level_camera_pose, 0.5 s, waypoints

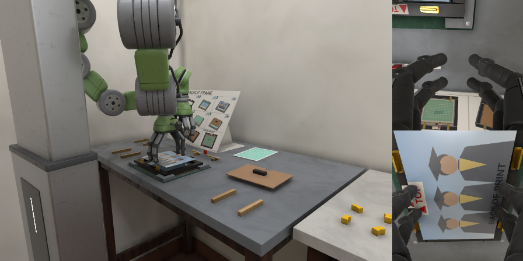R -114 271 916, 0 100 0, -75 0 -66, 104, tips 18 -60 147, 18 60 147, -18 60 147, -18 -61 147. L -63 238 1089, -1 100 0, -66 0 75, 27, tips 18 21 146, 18 -22 147, -18 -22 146, -18 22 147. Base. Camera 1167, 0 19 98, 100 2 0
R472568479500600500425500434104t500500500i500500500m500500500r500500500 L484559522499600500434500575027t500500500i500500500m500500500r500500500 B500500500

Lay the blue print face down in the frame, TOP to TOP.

R471569479500600500424500434090t500533499i500450496m500450496r500551496 L484559522499600500434500575028t500501501 B499500500
